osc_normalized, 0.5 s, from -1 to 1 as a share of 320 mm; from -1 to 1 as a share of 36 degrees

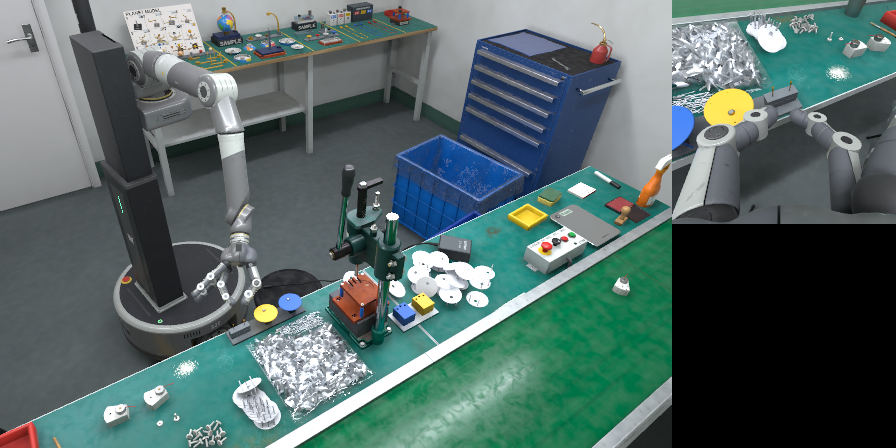R -117 -744 815, -54 -68 -49, -80 60 4, 14, tips 0 -20 176, 30 125 157, 0 17 178, -30 125 157. Base. Camera -636 -1694 1937, 55 57 -62, 73 -68 3

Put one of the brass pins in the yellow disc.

[-0.021, -0.110, -0.015, -0.075, 0.047, -0.024, 0.82, 0.000, 0.000, 0.000, 0.000, 0.000, 0.000, 0.000, 0.000, 0.000, 0.000, 0.000, 0.000, 0.000, 0.000, 0.000]
